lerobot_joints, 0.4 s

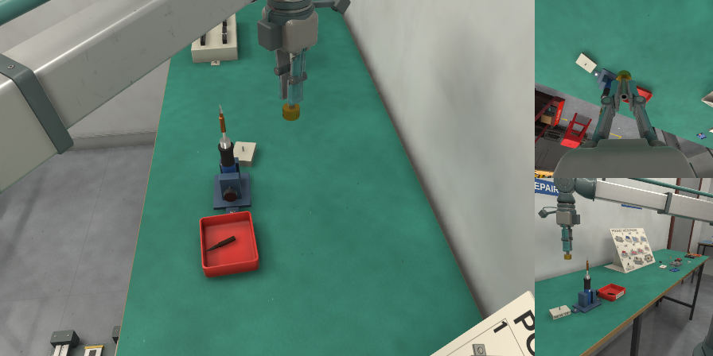R joints 42 95 256 255 0 -95 -165, 767 -649 213, 0 0 -100, -84 -53 0, 11. Torso joints 659. Camera 149 -584 604, 73 -2 -68, -7 -100 -5
{"j1.pos": 42.2, "j2.pos": 95.4, "j3.pos": 256.4, "j4.pos": 255.2, "j5.pos": 0.1, "j6.pos": -95.4, "j7.pos": -164.5, "grip.pos": 12, "t1.pos": 659.2}

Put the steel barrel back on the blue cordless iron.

{"j1.pos": 38.0, "j2.pos": 98.9, "j3.pos": 230.9, "j4.pos": 229.8, "j5.pos": 0.1, "j6.pos": -98.8, "j7.pos": -164.9, "grip.pos": 0, "t1.pos": 659.2}
